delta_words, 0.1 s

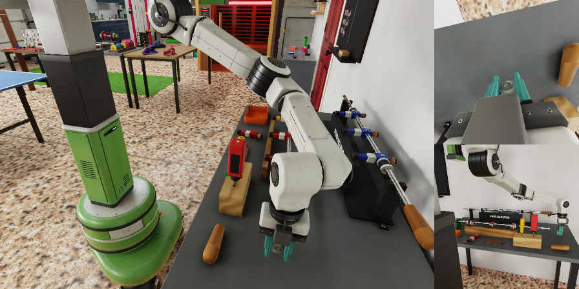R 140 487 350, 0 100 0, -96 0 26, 31. Base. Camera 1366, 0 50 86, 100 0 0

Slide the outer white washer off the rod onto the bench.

R left 25 down 16 near 30 tipaway 0 close 6 B500500500
